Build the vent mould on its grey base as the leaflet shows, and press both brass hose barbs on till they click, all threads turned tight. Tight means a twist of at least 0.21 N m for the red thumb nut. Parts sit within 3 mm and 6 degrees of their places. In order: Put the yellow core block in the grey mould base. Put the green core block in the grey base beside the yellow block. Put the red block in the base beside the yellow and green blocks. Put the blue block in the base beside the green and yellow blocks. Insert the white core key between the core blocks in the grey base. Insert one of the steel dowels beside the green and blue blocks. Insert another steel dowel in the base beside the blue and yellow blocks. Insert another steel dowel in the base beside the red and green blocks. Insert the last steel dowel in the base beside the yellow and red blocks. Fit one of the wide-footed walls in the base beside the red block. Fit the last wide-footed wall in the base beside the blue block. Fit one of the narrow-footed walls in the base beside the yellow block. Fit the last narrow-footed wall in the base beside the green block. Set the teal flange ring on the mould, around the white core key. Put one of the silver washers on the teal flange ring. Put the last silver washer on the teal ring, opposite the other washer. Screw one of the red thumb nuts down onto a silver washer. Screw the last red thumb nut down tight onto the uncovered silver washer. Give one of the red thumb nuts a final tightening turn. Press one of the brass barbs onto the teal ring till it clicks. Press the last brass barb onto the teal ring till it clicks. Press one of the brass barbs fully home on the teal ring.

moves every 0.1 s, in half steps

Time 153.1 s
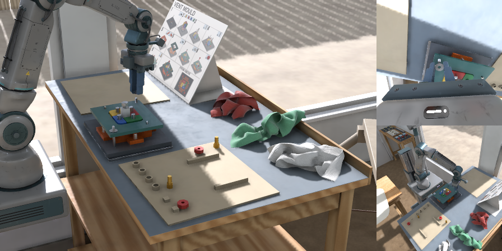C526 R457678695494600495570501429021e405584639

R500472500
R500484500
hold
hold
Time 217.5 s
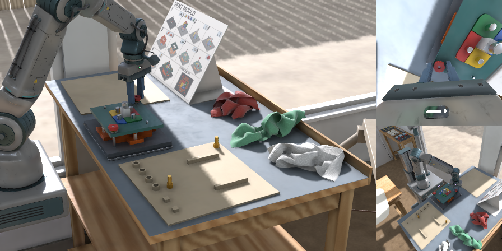C526 R456686695500600500451500413035e418587626

R499500498498386501500
R500500500500386500500e540522471
R500500500501386502500
R502500499499386503500
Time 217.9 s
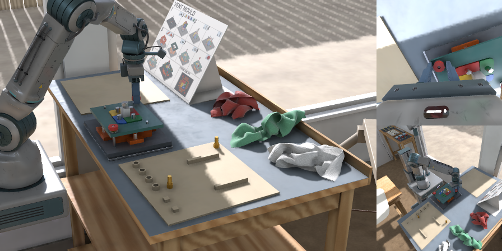C526 R456686695500600501527501404035e426591620

R500502500498386501500e549532472
R498502501500386500500
R499500498500388500500e552540470
R500500500500388500500
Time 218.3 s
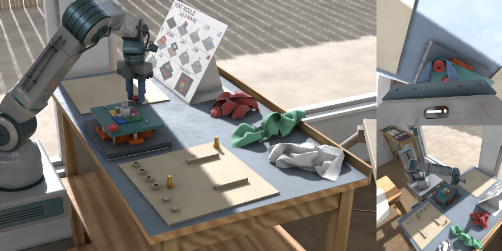C526 R456686695500600500587500451035e435598614

R500500500500386500500
R500502500498386501500e550550480
R498500501498386501500
R501500502500386500500
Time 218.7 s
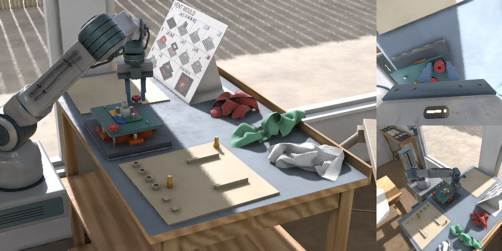C526 R456686695500600500596500527035e445608610

R500500500500386500500e545552487
R500502500500386500500
R500502500498386501500e542556492
R500500500498386501500
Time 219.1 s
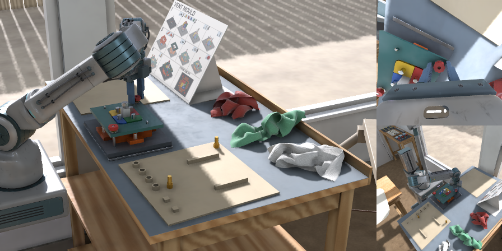C526 R456686695500600500549500587035e454618607

R498500501498386501500e534554498
R498500501500386500500
R498500501500386500500e530554500
R500500500500394500500
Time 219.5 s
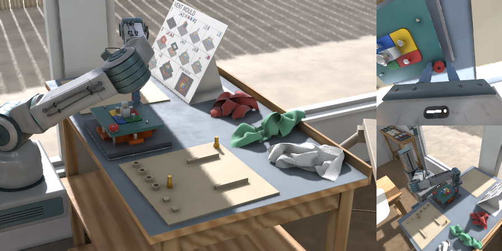C526 R456686695500600500473500596035e460629607

R500502500498430501500
hold
R500498500500496500500
R500500500501500502465
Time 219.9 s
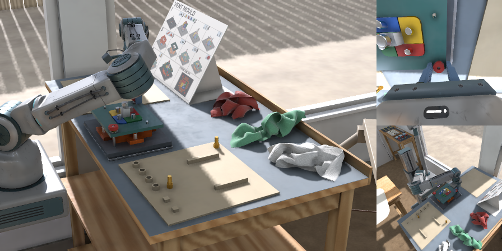C526 R456686695500600500453501588035e462632607

hold
hold
hold
R500500500500508500500
R500500500500544500500e493486499
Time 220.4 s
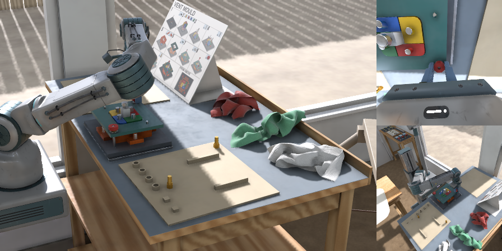C526 R456686695500600500454500589026e462632607

R500500500500584500500
R500500500500608500500
R500500500501614497500e469448499
R500500500499614498500
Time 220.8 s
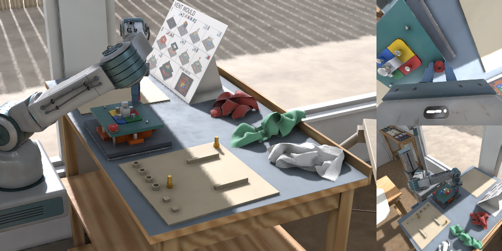C526 R456686695500600500517500598026e457624607

R500500500500614500500
R500500500500614500500e463446505
R500500500499614498500e464450507
R500500500499614498500
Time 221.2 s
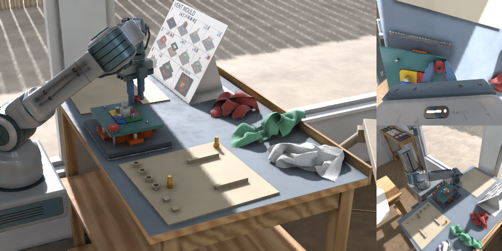C526 R456686695499600500582501557026e450614608

R499500498499614498500
R499500498499614498500e454448516
R499498498499614498500
R499498498499614498500
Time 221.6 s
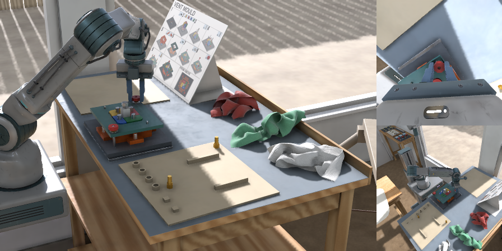C526 R456686695499600500598501483026e442604611

R499498498499614498500e448454525
R499498498499614498500
R499498498499614498500e451462528
R499498498499614498500
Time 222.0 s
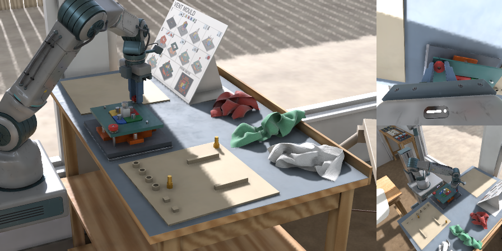C526 R456686695499600500557501418026e432595617

R499498498499614498500
R499498498499614498500e454472529
R499498498499614498500
R499498498500614500500
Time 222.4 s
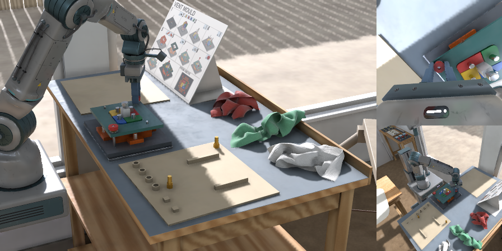C526 R456686695500600501482501402026e423590622

R499496498500614500500e464484527
R499496498500614500500
R499496498499614498500
R499496498499614498500
